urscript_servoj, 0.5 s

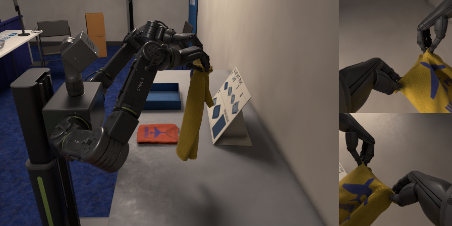R joints 122 54 -71 106 76 -61 40, 518 -145 496, 61 28 -74, 67 32 67, 1, tips 13 34 104, 18 48 106, 4 47 106, -11 40 102, -23 41 92. L joints 135 32 -88 101 68 -57 64, 520 -10 497, 61 -29 -74, -67 31 -67, 0, tips 12 -31 104, 19 -43 106, 4 -43 107, -11 -38 102, -23 -40 92. Torso joints 610. Base. Camera 384 -1058 808, 3 89 -46, 100 -3 1
servoj([2.1222, 0.9349, -1.2342, 1.8570, 1.3327, -1.0573, 0.6960]) # right
rq_move(252) # right
set_thumb([0.013, 0.034, 0.104]) # right
set_index([0.018, 0.048, 0.106]) # right
set_middle([0.004, 0.047, 0.106]) # right
set_ring([-0.011, 0.040, 0.102]) # right
set_little([-0.023, 0.041, 0.092]) # right
servoj([2.3567, 0.5500, -1.5390, 1.7627, 1.1862, -0.9985, 1.1088]) # left
rq_move(255) # left
set_thumb([0.012, -0.031, 0.104]) # left
set_index([0.019, -0.043, 0.106]) # left
set_middle([0.004, -0.043, 0.107]) # left
set_ring([-0.011, -0.038, 0.102]) # left
set_little([-0.023, -0.040, 0.092]) # left
set_torso([0.610])
set_base([0.000, 0.000, 0.0000])

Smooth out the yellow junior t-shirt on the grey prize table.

servoj([2.1268, 0.9354, -1.2341, 1.8473, 1.3378, -1.0696, 0.6796]) # right
rq_move(255) # right
set_thumb([0.018, 0.070, 0.082]) # right
set_index([0.016, 0.024, 0.094]) # right
set_middle([0.004, 0.035, 0.099]) # right
set_ring([-0.011, 0.039, 0.102]) # right
servoj([2.3546, 0.5608, -1.5368, 1.7654, 1.1898, -0.9962, 1.0997]) # left
set_thumb([0.018, -0.068, 0.082]) # left
set_index([0.014, -0.018, 0.092]) # left
set_middle([0.004, -0.029, 0.099]) # left
set_base([0.000, 0.000, 0.0005])
